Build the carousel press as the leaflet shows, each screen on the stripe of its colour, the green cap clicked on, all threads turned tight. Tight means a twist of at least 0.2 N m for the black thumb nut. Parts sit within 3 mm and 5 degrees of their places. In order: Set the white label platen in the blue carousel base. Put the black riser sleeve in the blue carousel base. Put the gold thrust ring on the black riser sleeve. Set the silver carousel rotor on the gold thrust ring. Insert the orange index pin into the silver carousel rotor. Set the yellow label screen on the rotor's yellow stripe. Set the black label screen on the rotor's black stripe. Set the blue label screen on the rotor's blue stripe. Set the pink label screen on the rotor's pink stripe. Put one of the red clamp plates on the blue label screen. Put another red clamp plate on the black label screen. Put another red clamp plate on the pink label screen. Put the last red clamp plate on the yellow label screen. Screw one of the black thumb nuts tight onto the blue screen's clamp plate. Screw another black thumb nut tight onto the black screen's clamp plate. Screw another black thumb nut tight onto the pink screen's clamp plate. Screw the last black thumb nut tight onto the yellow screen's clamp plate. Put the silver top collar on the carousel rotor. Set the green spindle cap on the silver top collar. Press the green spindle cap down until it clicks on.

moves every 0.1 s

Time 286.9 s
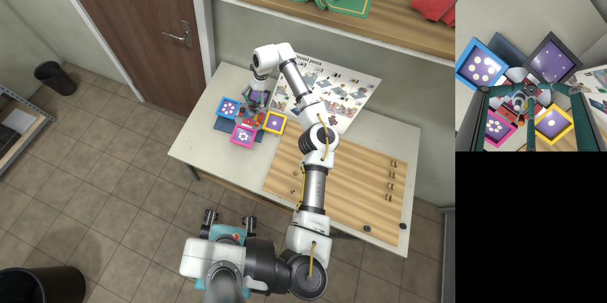C570 R529714394500600500600500496035t500476699i520512699m479512700e568649313

R499499499500421500500
R499499499500422500500
R499499499500422500500
R498499499500422500500
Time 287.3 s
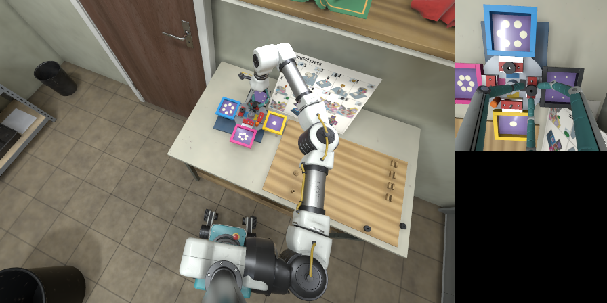C570 R529714394500600500566500575035t500476699i520512699m479512700e568648313

R498500499500422500500
R499501498500426500500
R499501498500446500500
R499501498500470500500
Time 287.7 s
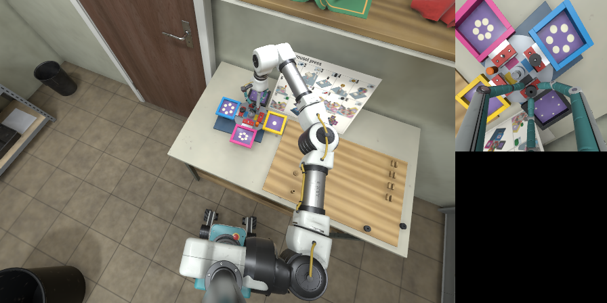C570 R529714394500600500490500599035t500476699i520512699m479512700e568649313

hold
R499499499
hold
hold
Rt500504500i496498500m505497500
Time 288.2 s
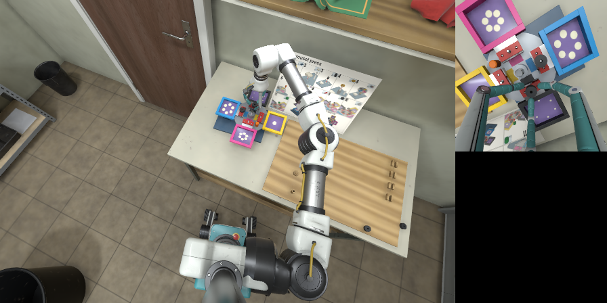C570 R529715394500600500480500598035t500476699i520512699m479512700e568649313

hold
Rt500504500i496498500m505497500
Rt500504500i496498500m504498500
Rt500501500i499499500m503498499
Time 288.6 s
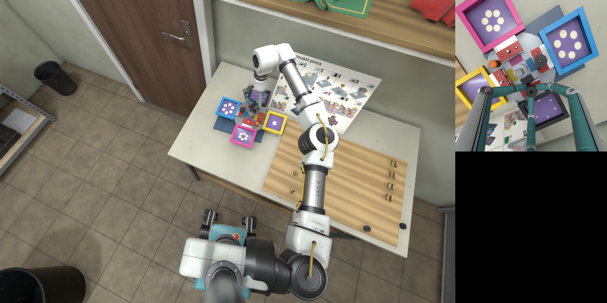C570 R529714394500600500480500598024t500482699i516509699m484509700e568649313

Rt500506498i492495497m510494496
Rt500511496i485491494m517490493
Rt500512495i482490493m519489492
R498498498500504500500t500513496i482489493m520488492
R499498498500511500500t500513496m520488492
R499498498500526500500
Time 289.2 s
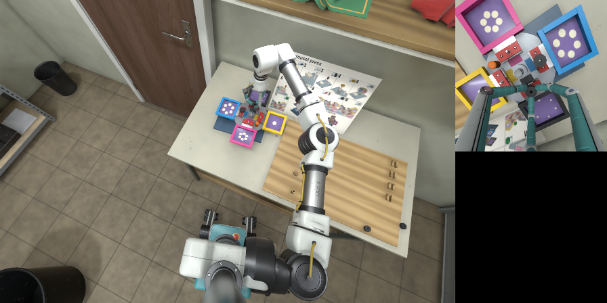C570 R529715394500600500482500598020t500484698i514509699m485509699e568649313

R499498498500545500500i482489493
R498498498500561500500t500510497i485492494m515489494
R498498498500569500500i484491494m516488493
R498498498500572500500t500513496i481490493m518486492
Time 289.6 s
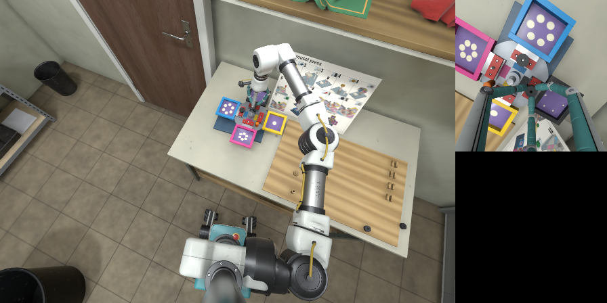C570 R529715394500600500532500595020t500484698i515508699m486509699e568649313

R498498498500573500500t500515495i479489491m521485491
R499498498500573500500i478488491m522484490
R499498498500573500500
R499498498500573500500m521484490
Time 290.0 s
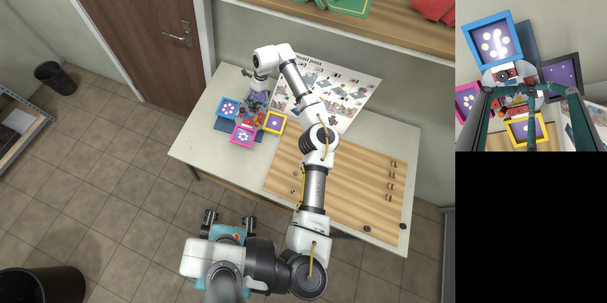C570 R529715394500600500591500541020t500484698i515508699m487509699e568649313

R498498499500573500500i476490491
R498498499500574500500t500516495i474493490m516480491
R498498500500574499500i472496490m513477491
R499499499500483500500t500515495i471498490m511475491
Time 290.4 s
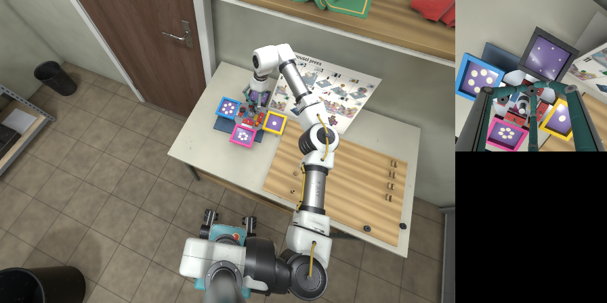C570 R529715394500600500587500451020t500484698i518502698m490513698e568649313

Ri470501490m512475491
Ri471504491m512473490
hold
Ri475499492m519478490
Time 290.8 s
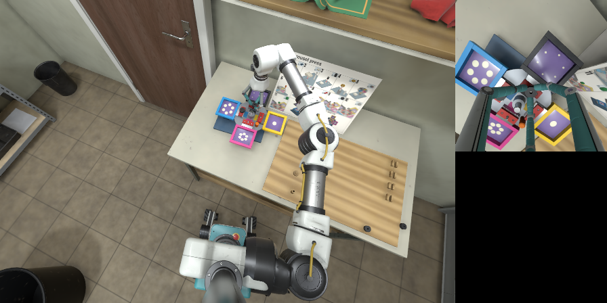C570 R529715394499600500598501481020t500484698i513506698m483507699e568649313

R499499496500501500500i477498492m523481489
R499499496500510500500
R499499496500518500500
R499499496500523500500
